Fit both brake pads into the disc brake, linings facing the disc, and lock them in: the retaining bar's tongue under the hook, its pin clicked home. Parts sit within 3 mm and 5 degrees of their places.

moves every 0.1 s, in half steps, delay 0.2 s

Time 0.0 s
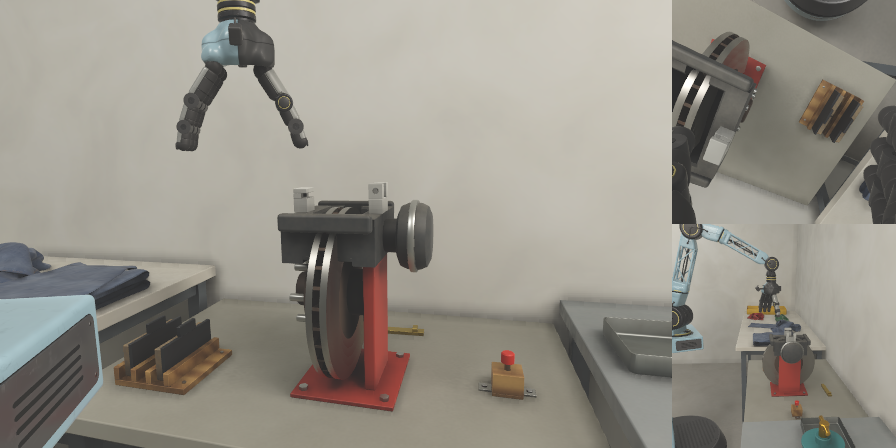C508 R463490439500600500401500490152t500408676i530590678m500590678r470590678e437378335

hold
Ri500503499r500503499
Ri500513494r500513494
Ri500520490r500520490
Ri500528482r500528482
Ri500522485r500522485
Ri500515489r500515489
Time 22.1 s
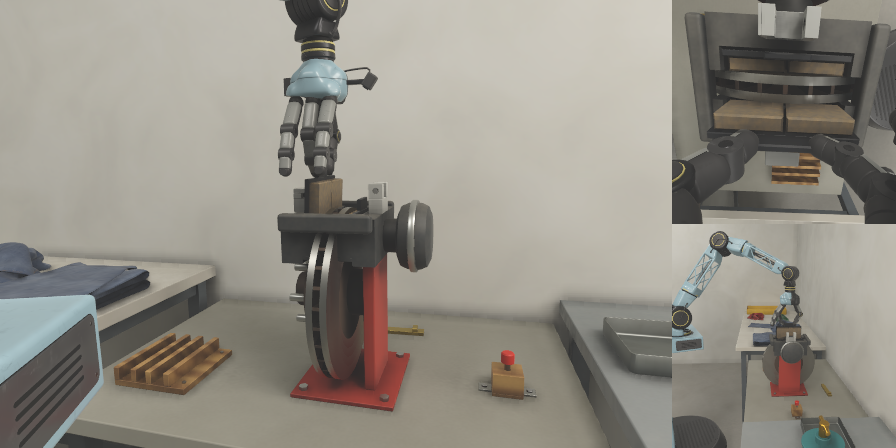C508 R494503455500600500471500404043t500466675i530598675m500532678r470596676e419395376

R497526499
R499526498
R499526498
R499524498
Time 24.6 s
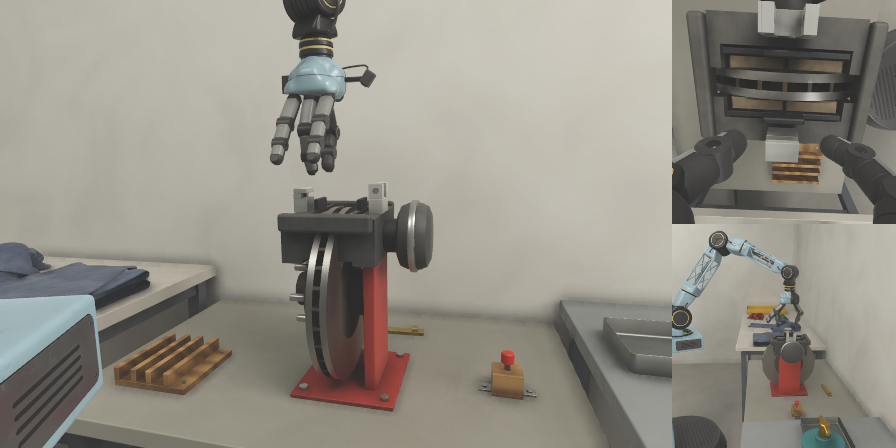C508 R493501455500600500470500404065t500455676i530621660m500543678r470620660e419394375

hold
hold
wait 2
B504500494
B512500484
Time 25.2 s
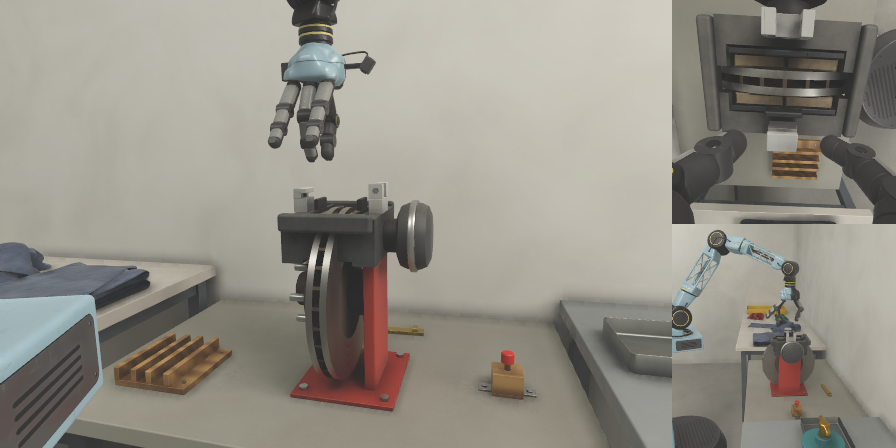C508 R493495455500600500471500404065t500455676i530625657m500543678r470625657e419393374

B521499472
R504502503 B530499460
B537498451
R504500500 B544498442
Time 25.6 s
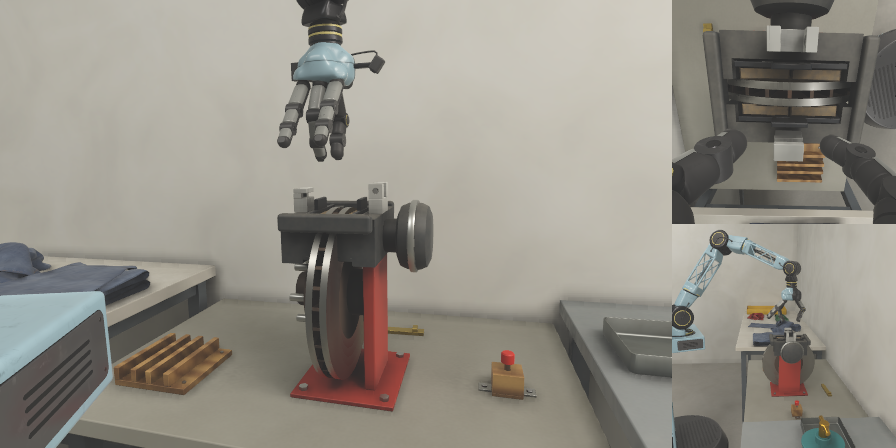C508 R499495457500600500467500406065t500455676i530625657m500543678r470625657e422393378

B549497435
B553497429
R502500499 B556496425
B558496423
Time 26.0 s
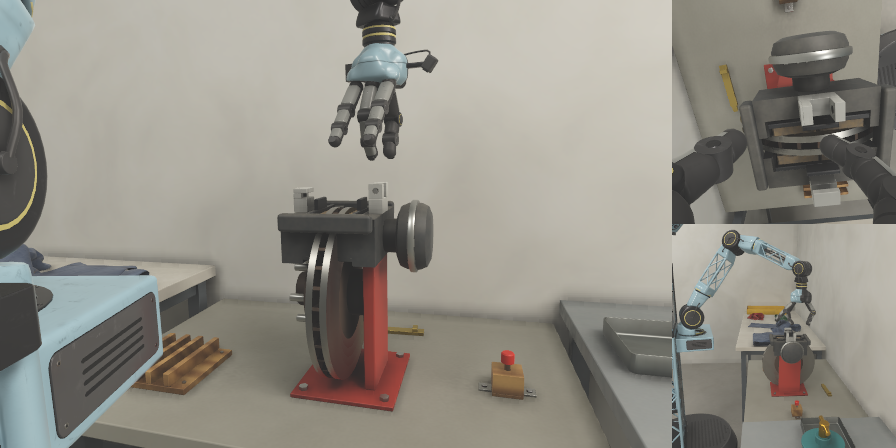C508 R525495460500600500452500412065t500455676i530625657m500543678r470625657e435393395

B558496423
B556496426
B553496429
B549497435
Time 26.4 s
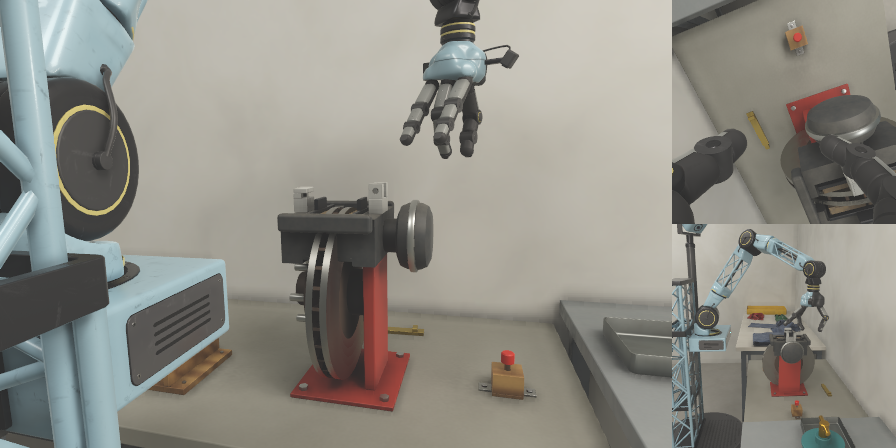C508 R559495457500600500434500425065t500455676i530625657m500543678r470625657e458393414

B544497444
R497498501 B537498452
B529498462
R497498501 B520499473
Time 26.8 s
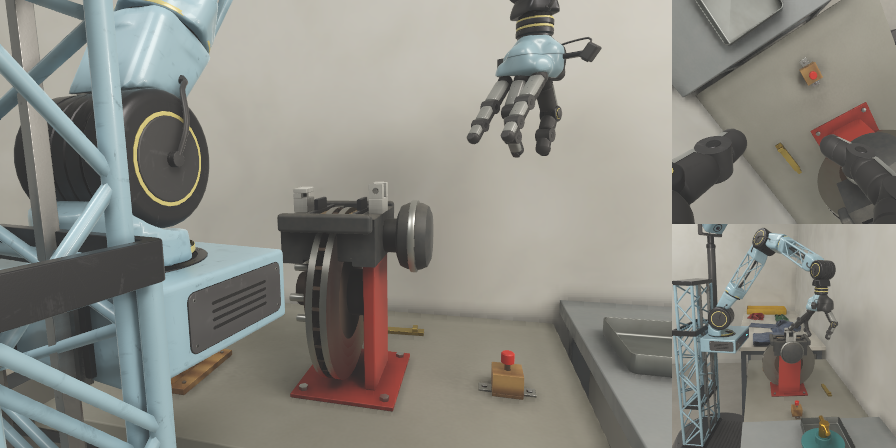C508 R588495450500600500421500439065t500455676i530625657m500543678r470625657e480393426

B512499485
R497500503
hold
hold
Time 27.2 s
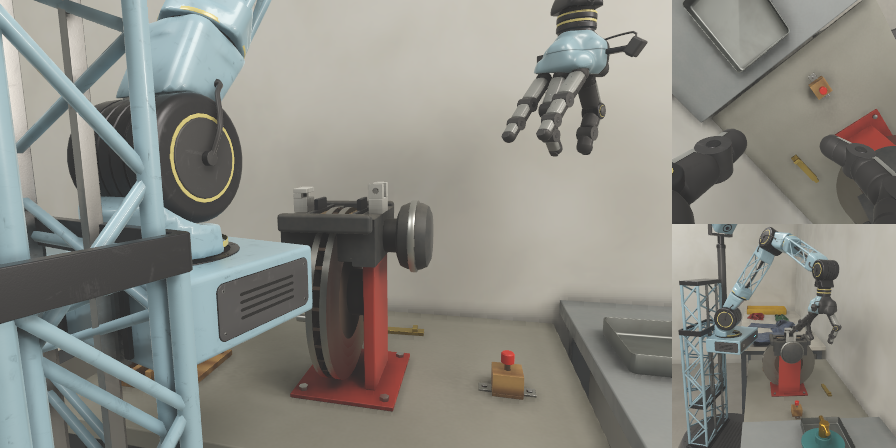C508 R600495445500600500416500446065t500455676i530625657m500543678r470625657e491393430

hold
hold
hold
B500500500
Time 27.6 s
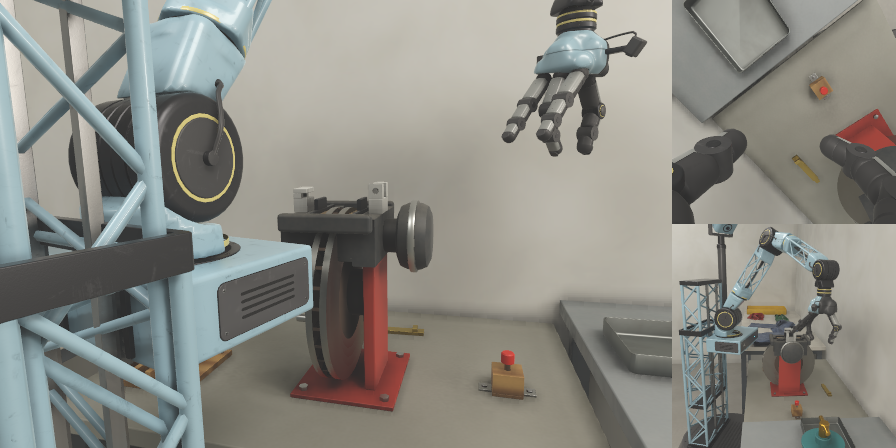C508 R600495445500600500416500446065t500455676i530625657m500543678r470625657e491393431

Rt500494503m500506502
Rt500479505m500521504
Rt500465503m500536502
Rt500461499m500538499
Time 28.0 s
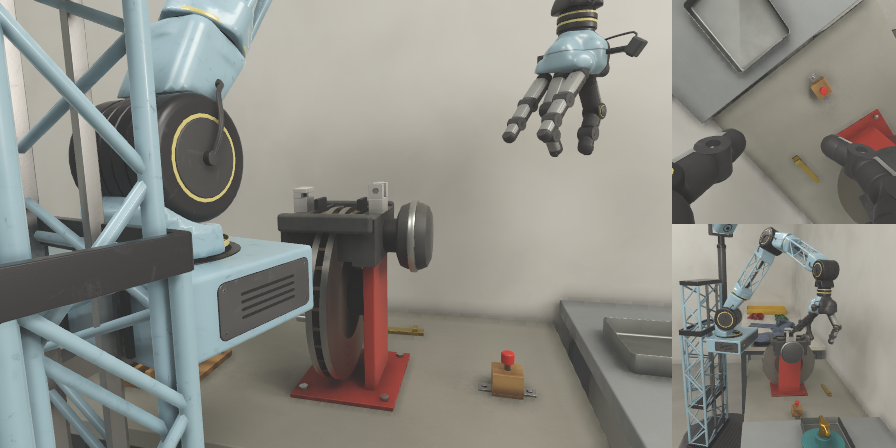C508 R600495445500600500416500446071t500452677i530625657m500546679r470625657e491393431

Rt500473497m500529496
Rt500485497
Rt500490497
Rt500493498
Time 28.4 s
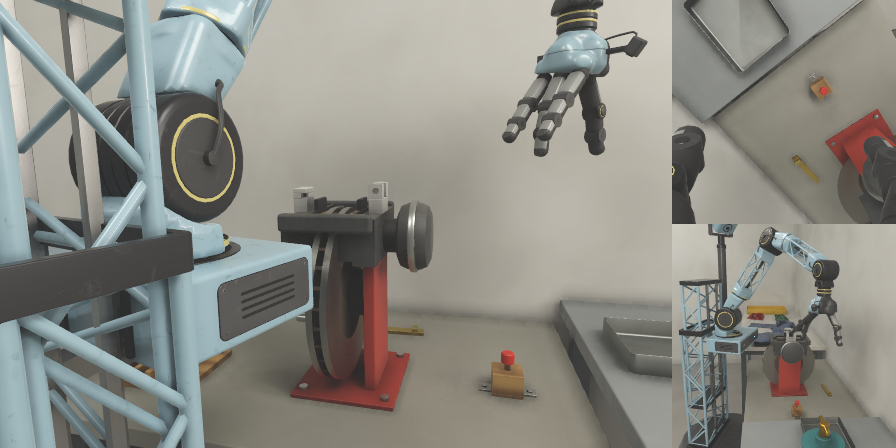C508 R600495445500600500416500446149t500414678i530625657m500587679r470625657e491393431

R500498500500498500500t500497499m500499500
R497488503500490500500t500504500m500496500
R495478507500478500500t500508500m500492500
R484482517500460500500t500510499m500490499
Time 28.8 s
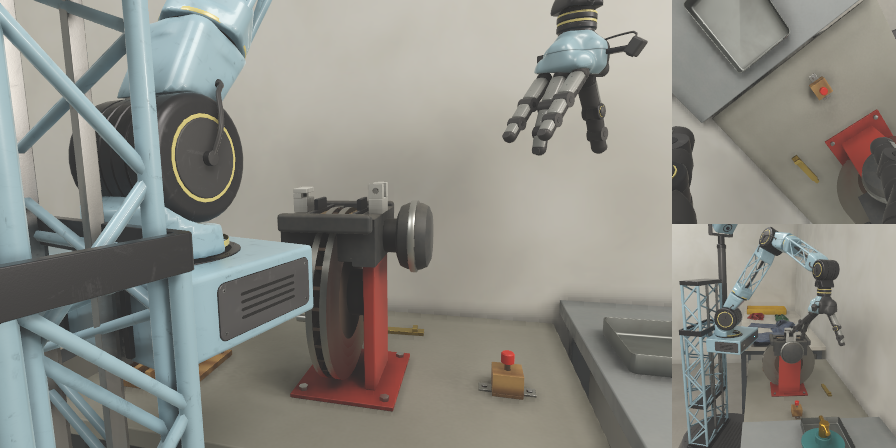C508 R600495445500600500416500445152t500407676i530625657m500590678r470625657e491393431

R475498529500446500500t500510499m500490499
R469514537500438500500t500509499m500490499
R469522533500432500500t500508500m500490500
R472528530500430500500t500506500m500489500
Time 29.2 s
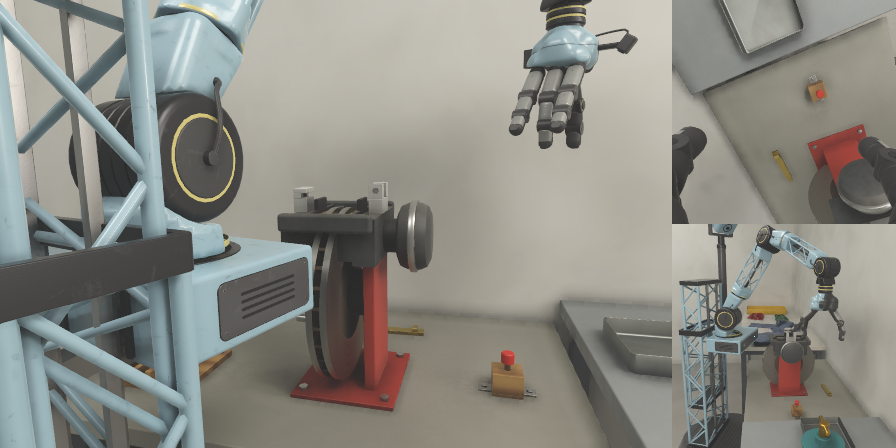C508 R597493449500600500437500422134t500420676i530625657m500577678r470625657e489391427

R474530526499428502500t500506500m500489501
R478528526500428500500t500507499m500488500
R480528522500430500500t500508499m500488500
R479528519500430500500t500508500m500489500
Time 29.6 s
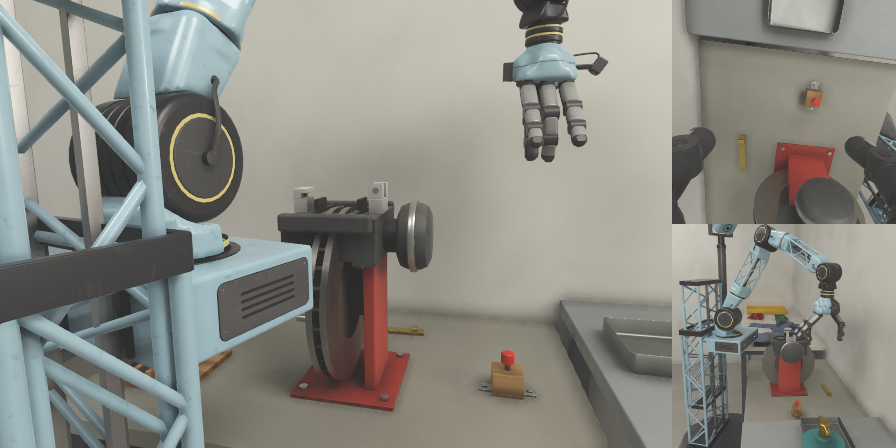C508 R591499455500600500484500401114t500427676i530625657m500564678r470625657e487389425

R478528521499430502500t500508500m500489500
R481528520500428500500t500509500m500489497
R481526518502430501500t500509500m500488491
R481526518502430501500t500510500m500488487
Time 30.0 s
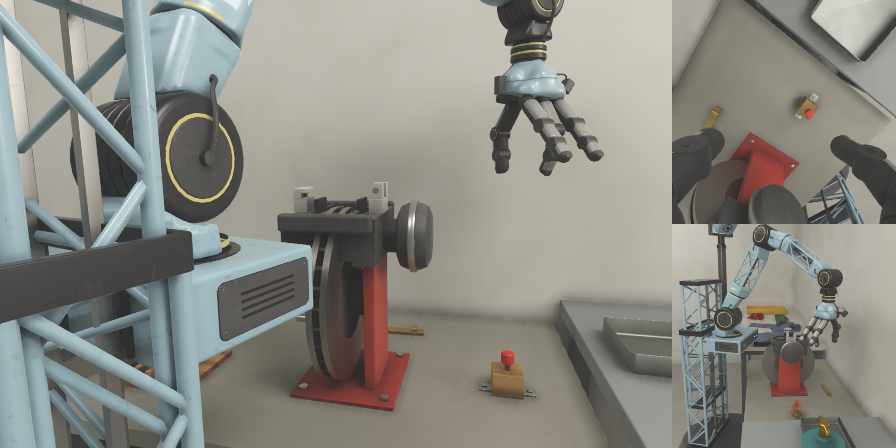C508 R587505460500600499534499406092t500436676i530625657m500551678r470625657e488389423

R481526518500430500500t500510500m500489485
R483528519500428500500t500509500m500496493
R481526518500428500500t500509496m500497495
R482528516500430500500t500510491m500498498
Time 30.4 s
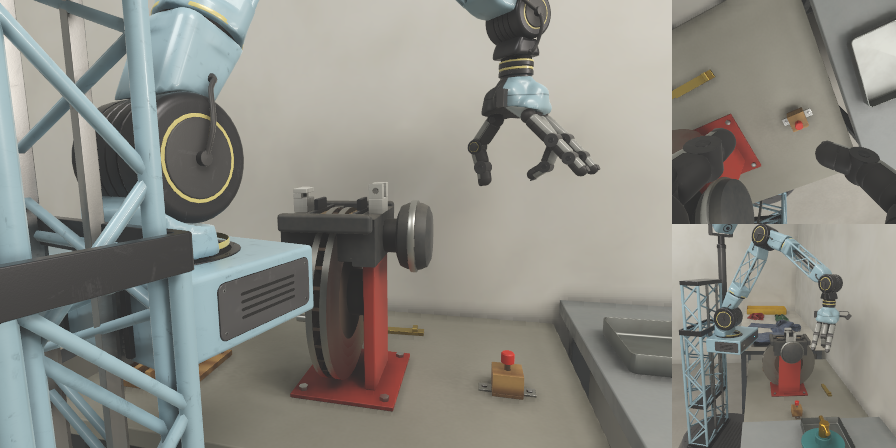C508 R583510464500600500576500435066t500446676i530625657m500535663r470625657e489388421

R481528518500430500500t500511486
R481528518499428502500t500511485
R481528518501428503500t500507494i500499501m500497499
R481528518502430501500t500507500i500495504m500488495r500497503
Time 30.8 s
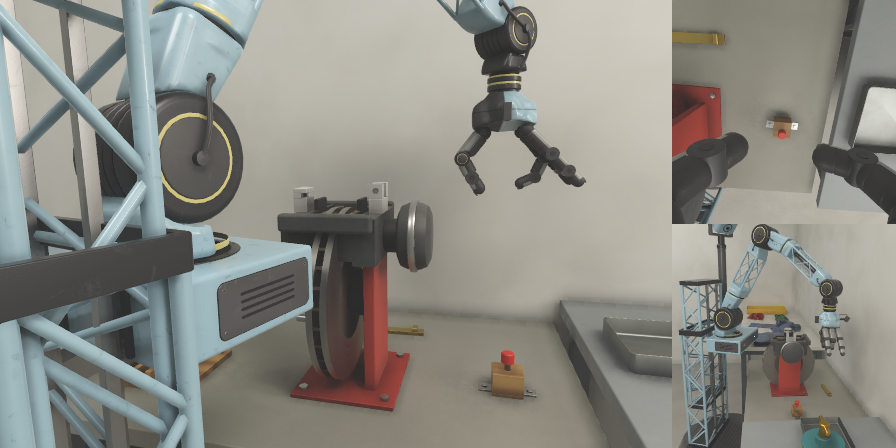C508 R579516467500600500598500481051t500459666i530625657m500533660r470625657e491389420

R480530517500430500500t500497502i500500499m500500499r500500499
R479530519500430500500t500499497i500501499m500503501r500500499
R481532520500428500500t500500496r500502498
R481534518502428501500
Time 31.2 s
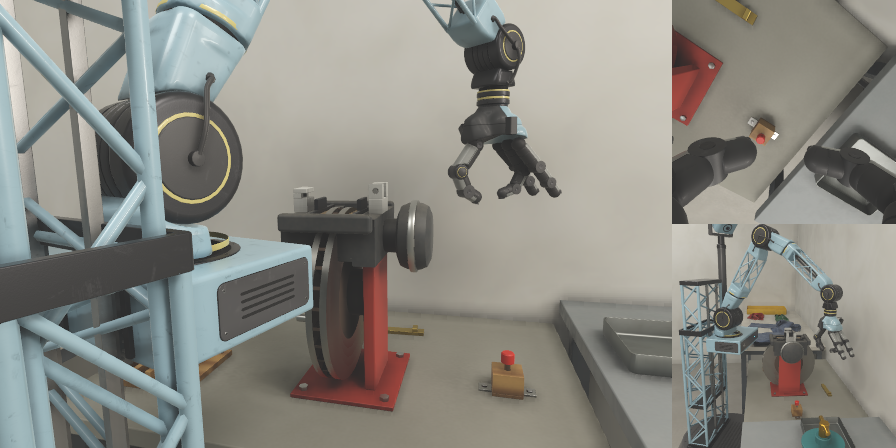C508 R576521471500600500597500526038t500465662i530622659m500526657r470623659e494389419

R476536520502428501500
R475540522500430500500
R472542525500430500500
R468550530500434500500
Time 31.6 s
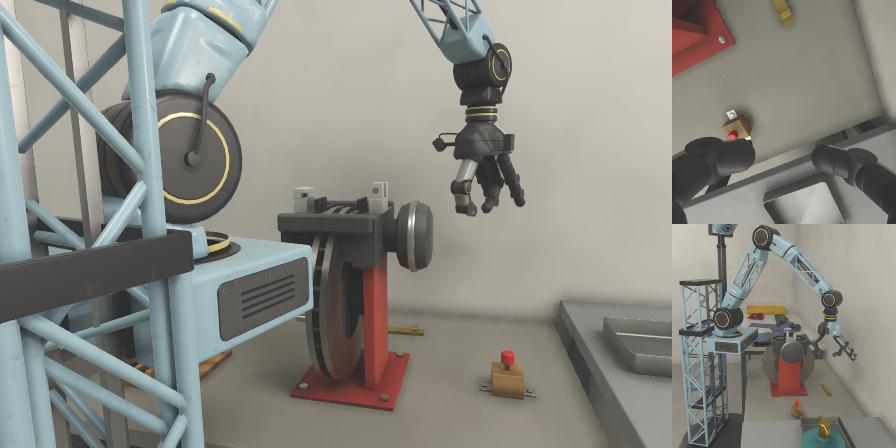C508 R571529475500600500566500575044t500465658i530625657m500532660r470625656e498391419

R462562534500442500500
R450580542500464500500
R442594551
R434602553
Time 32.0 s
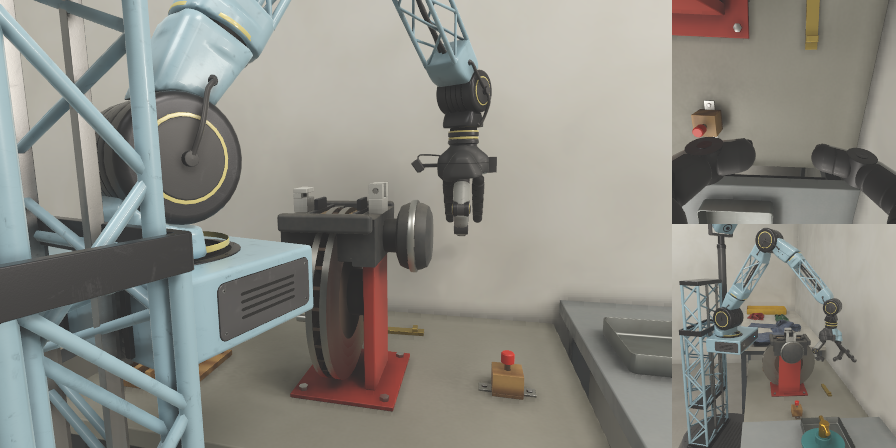C508 R564541482500600500527500596044t500465658i530625657m500533660r470625656e502394422

R433604552
R430602547
R429602544
R431592536
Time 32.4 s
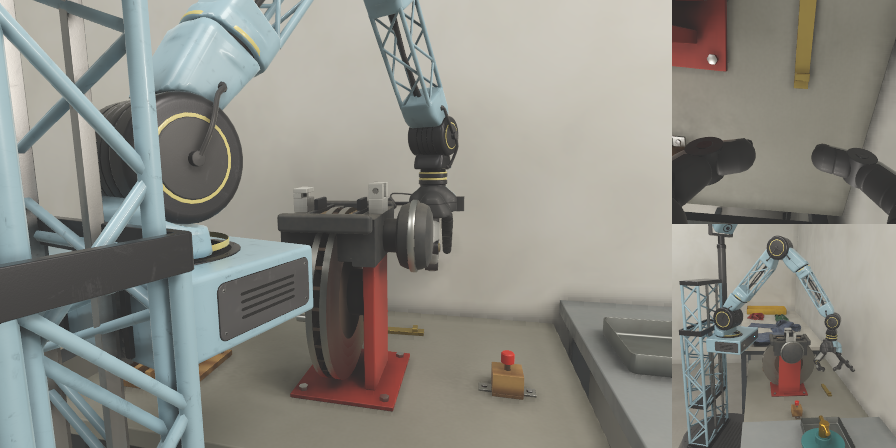C508 R552559491500600499525501597044t500465658i530625657m500533660r470625657e505402435

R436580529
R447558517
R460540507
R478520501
